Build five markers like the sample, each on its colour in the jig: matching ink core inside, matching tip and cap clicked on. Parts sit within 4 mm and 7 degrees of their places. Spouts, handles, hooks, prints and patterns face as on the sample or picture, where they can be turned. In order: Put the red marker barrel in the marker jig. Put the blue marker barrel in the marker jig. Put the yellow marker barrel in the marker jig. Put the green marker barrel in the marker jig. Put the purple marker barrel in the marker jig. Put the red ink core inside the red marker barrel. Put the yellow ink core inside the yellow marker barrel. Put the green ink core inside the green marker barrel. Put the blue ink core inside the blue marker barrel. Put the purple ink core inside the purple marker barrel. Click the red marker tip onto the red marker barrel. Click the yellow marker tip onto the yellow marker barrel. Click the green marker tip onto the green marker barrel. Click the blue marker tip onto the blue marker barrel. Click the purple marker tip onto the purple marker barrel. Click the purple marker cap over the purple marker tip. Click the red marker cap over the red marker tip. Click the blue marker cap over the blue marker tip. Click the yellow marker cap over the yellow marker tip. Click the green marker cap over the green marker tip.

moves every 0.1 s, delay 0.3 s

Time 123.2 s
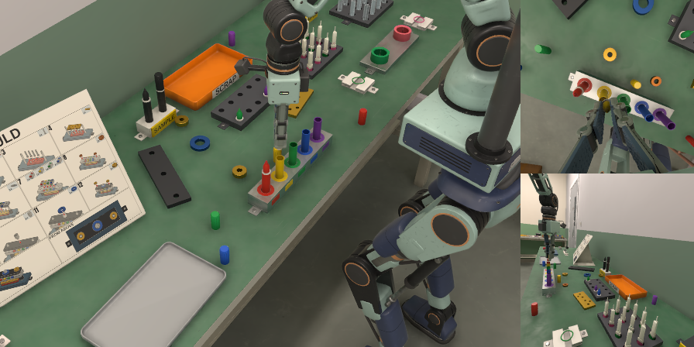C545 R514731504500600500497500600012e575600523

hold
hold
hold
R500505500
R500509499
R500512500
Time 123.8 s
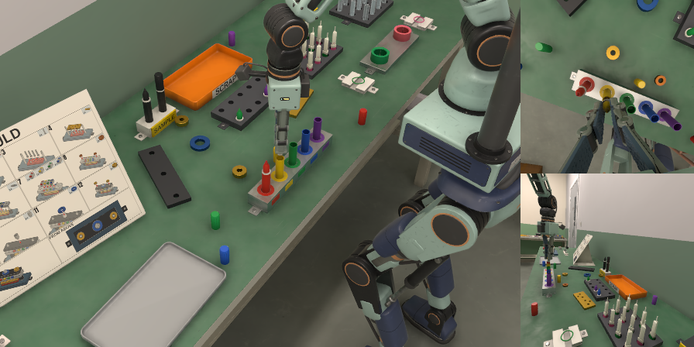C545 R514733503500600500497500600012e574601523

R500512500
R500513500
R501514500
R500512500
hold
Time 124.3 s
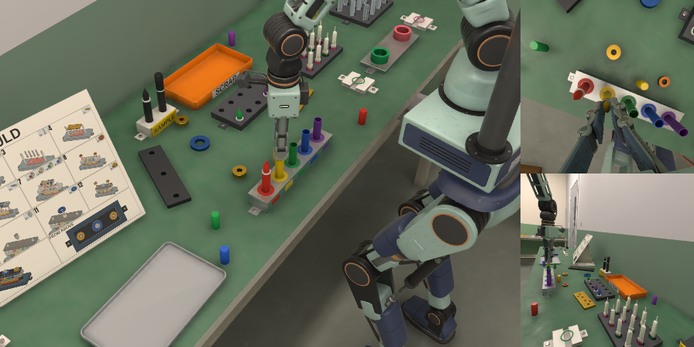C545 R514738502500600500497500600012e571603522

R501506500
R502500501
R502496500
R500493500
R499494500
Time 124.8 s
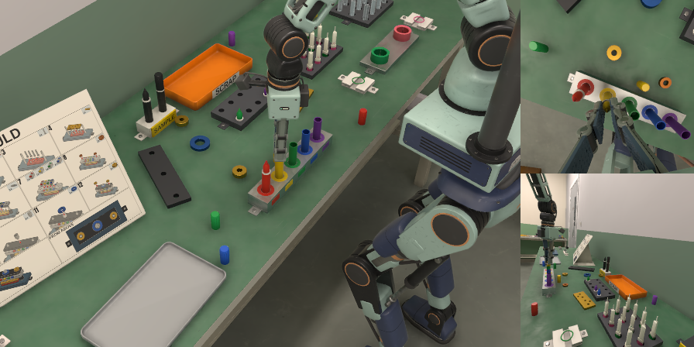C545 R514738502499600500497500600012e570603522

hold
hold
R500502500
R500505500500500500514
hold
hold
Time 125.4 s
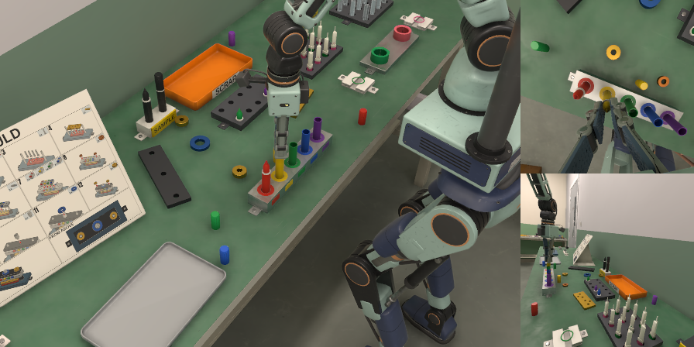C545 R514736503500600500497500600012e571602522

hold
R500499500
R500494500
R500487500
R500478501
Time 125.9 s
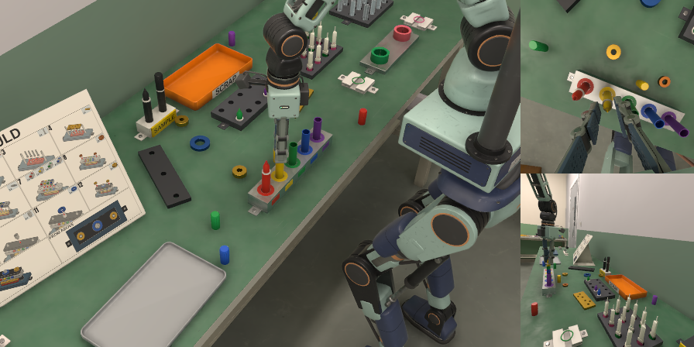C545 R514737503500600500497500600027e570603522

R499473503
R496476511
R492485520
R486497532
R482507542
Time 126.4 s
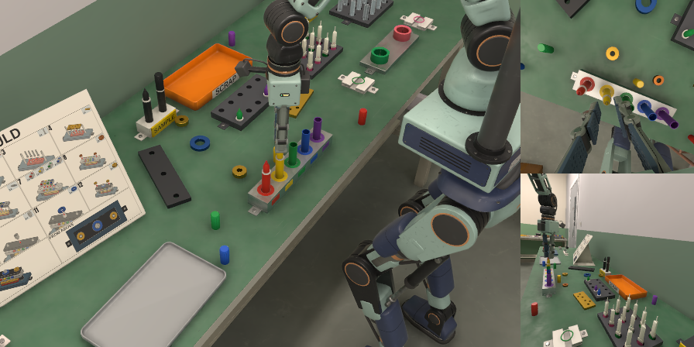C545 R514729503500600500497500600027e576600523

R480512548
R480513549
R481514549
R481514548
R481516548
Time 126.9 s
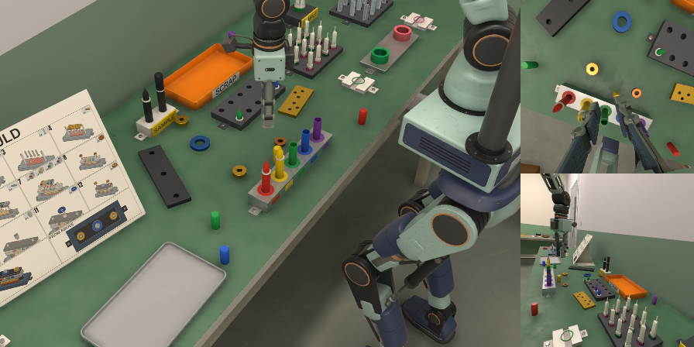C545 R506728521500600500497500600027e573602530

R481519546
R483523540
R487526532500501501500
R492528520
R496529508
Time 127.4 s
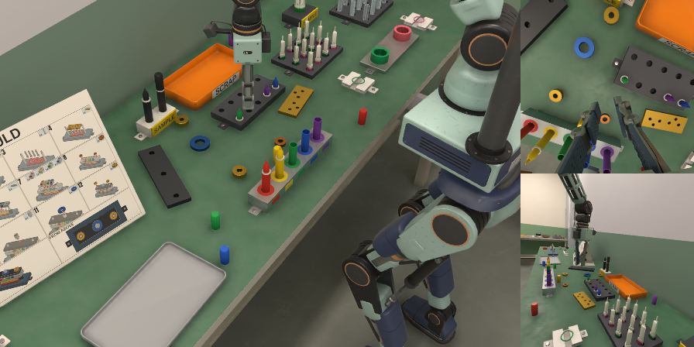C545 R496736547501600500497500600027e563611542

R499527502
R500524500
R500515500
R500508499
hold
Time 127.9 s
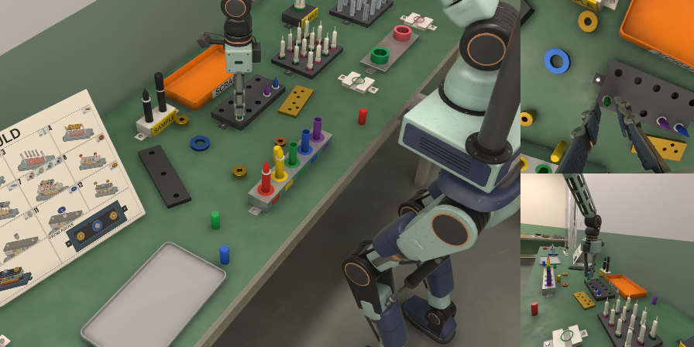C545 R492751557500600500497500600027e555621549

hold
hold
R500500500500500500480
hold
hold
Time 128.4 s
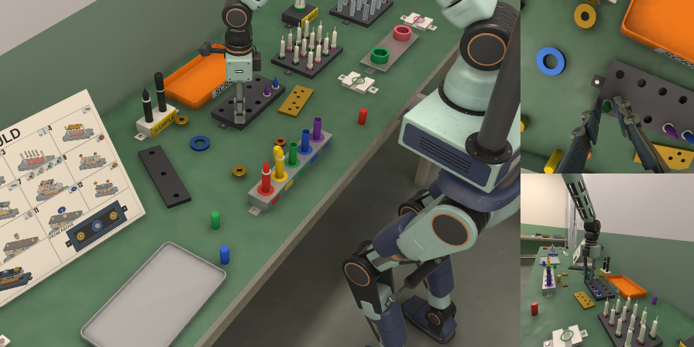C545 R492756557500600500497500600027e553623549

hold
hold
hold
hold
hold
